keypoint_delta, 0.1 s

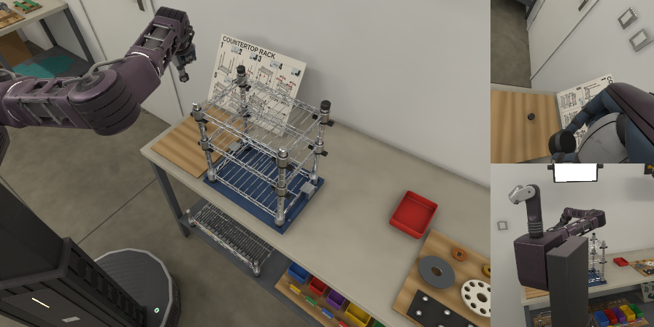R -202 499 752, 3 100 -4, -17 5 98, 14, tips 12 20 105, 12 55 106, 6 38 53, -9 36 47, -18 35 43. Base. Camera 934, -5 76 64, 100 6 0

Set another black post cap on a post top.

R512505481497500518499499490t500509498i502490498m500500501r500500500l500500500 B500500500
